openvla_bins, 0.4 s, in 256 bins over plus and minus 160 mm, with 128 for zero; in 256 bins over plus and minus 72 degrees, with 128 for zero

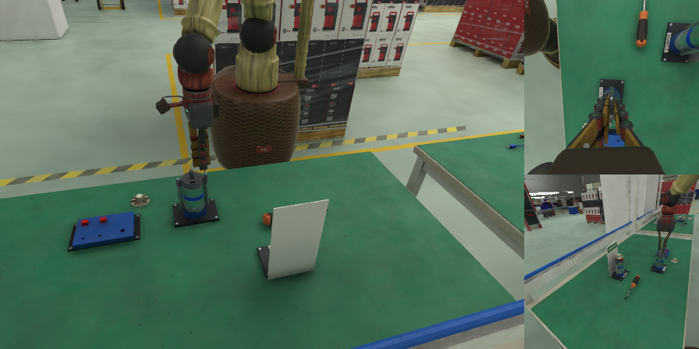R -157 -34 864, -5 80 60, 37 57 -73, 7. Base. Camera 677, 4 -80 -60

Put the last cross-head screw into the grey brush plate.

127 130 131 128 128 128 0 128 128 128
